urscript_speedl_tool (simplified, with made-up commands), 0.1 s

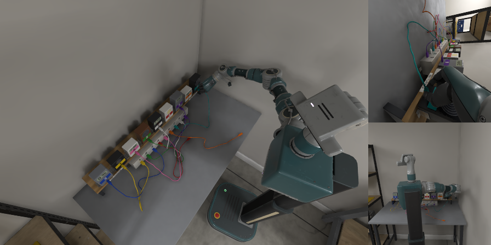R 123 993 940, -56 74 37, -49 7 -87, 0, tips 16 36 124, 17 57 126, 7 45 63, -10 43 56, -22 42 51. Base. Camera 1119, 0 83 55, 100 0 0

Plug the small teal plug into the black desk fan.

speedl(in_tool([-0.006, -0.007, 0.003, -0.19, -0.02, 0.19]), a=5)
rq_move(255)
set_thumb([0.000, 0.000, 0.000])
set_index([0.000, 0.000, 0.000])
set_middle([0.000, 0.000, 0.000])
set_ring([0.000, 0.000, 0.000])
set_little([0.000, 0.000, 0.000])
set_base([0.000, 0.000, 0.00])
